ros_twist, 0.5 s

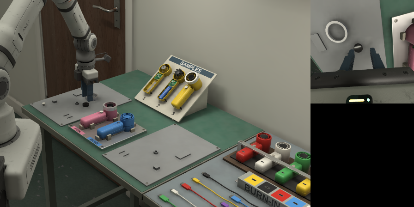R 582 -213 48, 0 0 -100, -85 -53 0, 38. Base. Camera -1230 -451 942, 89 -1 -45, 0 -100 2

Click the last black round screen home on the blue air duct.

twist: {linear: {x: 0.014, y: 0.013, z: -0.024}, angular: {x: 0.00, y: 0.00, z: -0.02}}
gripper: {position: 0.038}
cmd_vel: {linear: {x: 0.000, y: 0.000}, angular: {z: 0.000}}
